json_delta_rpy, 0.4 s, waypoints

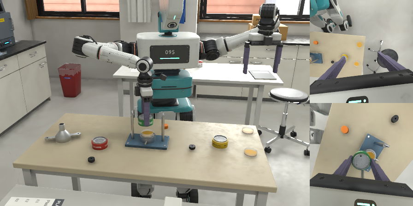R 410 -142 102, -1 0 -100, 100 9 -1, 70. L 390 380 316, 0 0 -100, 0 100 0, 128. Base. Camera 1654 -201 693, -92 8 -38, 8 100 0

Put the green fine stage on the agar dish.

{"right": {"position": {"x": 35.9, "y": 5.9, "z": -17.2}, "rotation": {"roll": 0.1, "pitch": -0.5, "yaw": 0.1}, "grip": 0.50}, "left": {"position": {"x": 0.1, "y": 0.2, "z": -0.1}, "rotation": {"roll": -0.1, "pitch": 0.0, "yaw": 0.0}}}
